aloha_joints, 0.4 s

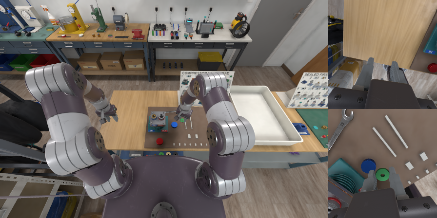R joints -9 32 37 87 -2 24 40, 441 -131 120, -1 -1 -100, -49 -87 2, 29. L joints 22 15 31 103 1 29 -20, 387 319 216, 2 0 -100, 4 -100 0, 37. Torso joints 856. Base. Head 0 55. Camera 15 1 861, 57 0 -82, 0 -100 0
[0.384, 0.268, 0.544, 1.802, 0.015, 0.512, -0.356, 0.40, -0.157, 0.557, 0.652, 1.519, -0.031, 0.420, 0.695, 0.31, 0.856, 0.000, 0.000, 0.000, 0.002, 0.960]

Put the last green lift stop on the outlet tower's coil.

[0.384, 0.268, 0.544, 1.802, 0.017, 0.512, -0.358, 0.40, -0.367, 0.572, 0.563, 1.440, -0.001, 0.569, 0.413, 0.29, 0.856, 0.000, 0.000, 0.000, 0.000, 0.960]
